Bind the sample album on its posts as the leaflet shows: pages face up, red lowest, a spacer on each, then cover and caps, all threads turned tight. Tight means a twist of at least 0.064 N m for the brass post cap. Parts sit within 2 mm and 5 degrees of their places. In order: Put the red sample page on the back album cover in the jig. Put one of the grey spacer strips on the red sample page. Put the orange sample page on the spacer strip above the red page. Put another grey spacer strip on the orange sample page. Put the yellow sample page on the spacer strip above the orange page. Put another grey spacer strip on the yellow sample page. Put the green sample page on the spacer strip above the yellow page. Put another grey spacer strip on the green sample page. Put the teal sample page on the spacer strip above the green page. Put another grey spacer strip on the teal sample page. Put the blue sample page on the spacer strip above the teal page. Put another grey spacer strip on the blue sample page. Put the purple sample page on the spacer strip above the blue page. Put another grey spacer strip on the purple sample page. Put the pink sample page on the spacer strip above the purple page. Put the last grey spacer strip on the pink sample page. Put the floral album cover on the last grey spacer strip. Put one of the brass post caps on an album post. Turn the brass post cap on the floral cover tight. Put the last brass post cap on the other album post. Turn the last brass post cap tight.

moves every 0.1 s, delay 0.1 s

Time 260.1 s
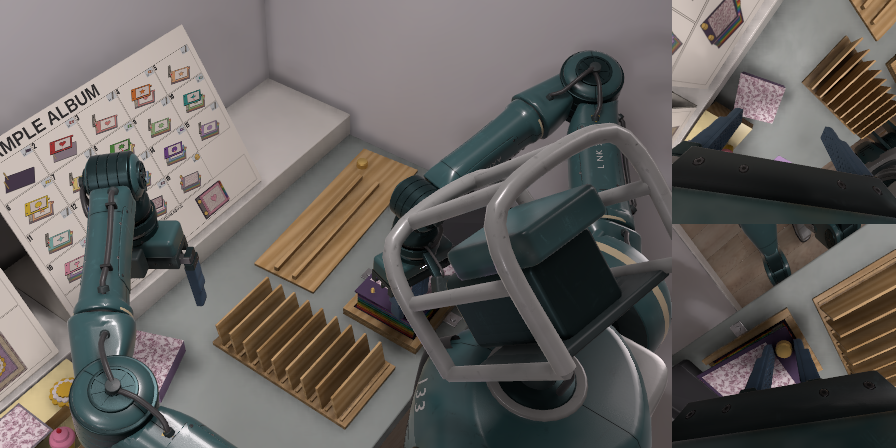C545 R531745452500600500425500434028e592671492 L442723437513599494598487487110e447681368

R500500500500446500500e500504501
R500500500501447500500
R500500500501447500500
R500500500500446500500e501504501
R500500500500446500500
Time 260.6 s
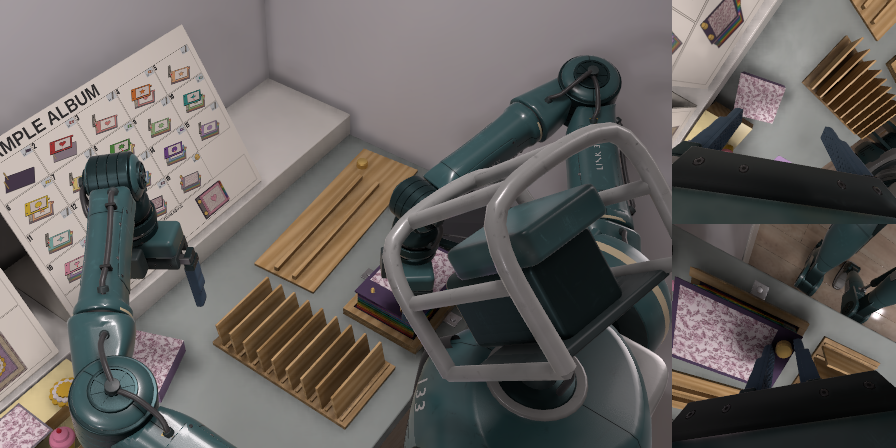C545 R531745452500600500514500401028e592673493 L442723437513599494598487488110e447681368

R500500500501446500500
R500500500501447500500e500503501
R500500500500447500500
R500500500500446500500e502502501
R500500500500446500500
